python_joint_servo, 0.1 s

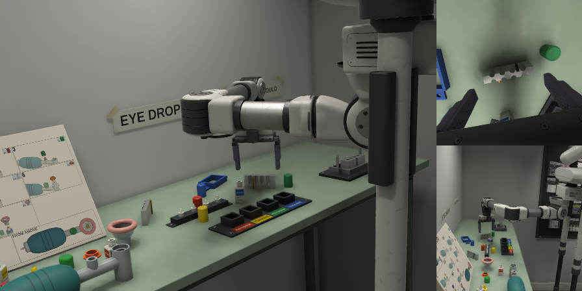R joints -30 91 89 98 88 90 -11, 731 -176 74, -1 -1 -100, -84 -54 2, 106. Torso joints 656. Base. Camera -300 870 485, 73 -64 -23, -67 -74 -8
arm.servo_j([-0.520, 1.590, 1.561, 1.716, 1.535, 1.574, -0.201])
arm.gripper.move(0.106)
torso.move(0.656)
base.move(0.000, 0.000, 0.000)

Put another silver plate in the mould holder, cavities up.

arm.servo_j([-0.520, 1.583, 1.570, 1.717, 1.544, 1.566, -0.202])
